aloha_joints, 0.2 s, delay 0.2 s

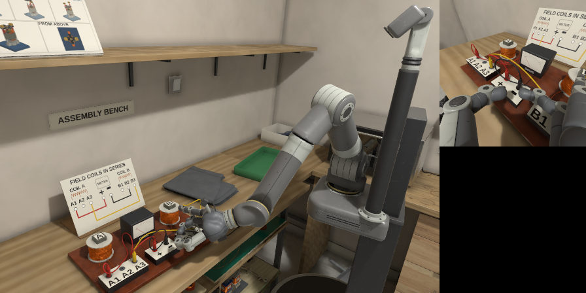R joints -81 40 -19 117 60 -45 91, 480 546 87, 80 43 -42, 47 -88 0, 20, tips 0 -23 158, 30 122 159, 0 21 160, -30 125 157. Torso joints 656. Base. Camera -45 1245 743, 45 -82 -36, -87 -50 5
[-1.420, 0.691, -0.328, 2.041, 1.043, -0.789, 1.587, 0.13, 0.000, -0.023, 0.158, 0.030, 0.122, 0.159, 0.000, 0.021, 0.160, -0.030, 0.125, 0.157, 0.656, 0.000, 0.000, 0.000]

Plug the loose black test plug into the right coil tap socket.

[-1.530, 0.669, -0.325, 2.068, 1.212, -0.827, 1.523, 0.13, 0.000, -0.023, 0.158, 0.030, 0.126, 0.156, 0.000, 0.021, 0.161, -0.030, 0.125, 0.157, 0.657, 0.000, 0.000, 0.000]
